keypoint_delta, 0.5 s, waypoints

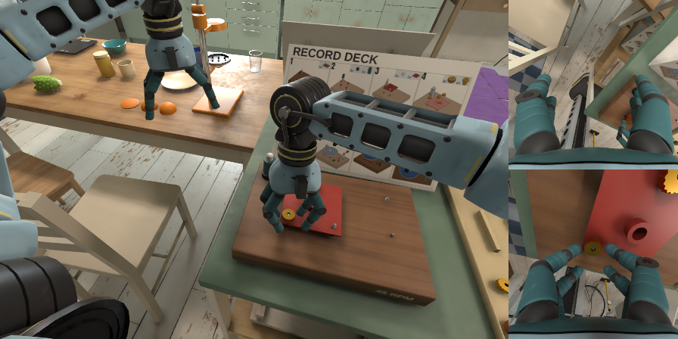R 69 404 263, 1 98 -21, 100 0 8, 31, tips 19 -24 131, 19 24 131, -19 24 131, -19 -24 131. L -150 278 459, -1 100 0, 95 1 32, 112, tips 19 66 131, 19 -66 131, -19 -66 131, -19 66 131. Base. Camera 492, 0 72 70, 100 0 0

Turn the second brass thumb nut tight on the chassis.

R493503496552501479520501558t500500500i500501500m500500500r500500500 L500500500i500500500 B500500500
